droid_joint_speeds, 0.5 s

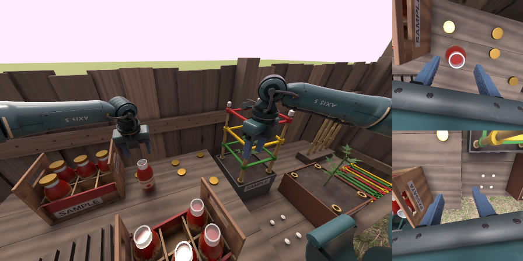R joints 120 72 -104 116 -75 98 31, 378 -324 281, 1 2 -100, 22 -98 -1, 54. L joints 109 14 -113 75 -80 70 59, 579 52 225, 26 0 -97, 1 -100 1, 66. Torso joints 412. Base. Camera 115 -30 564, 82 -29 -50, -33 -94 0

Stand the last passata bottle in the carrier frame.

[0.00, 0.01, 0.00, -0.01, 0.00, 0.01, -0.01, 0.51, -0.03, -0.02, -0.02, -0.01, -0.03, -0.02, 0.02, 0.43, 0.000, 0.000, 0.000, 0.000]
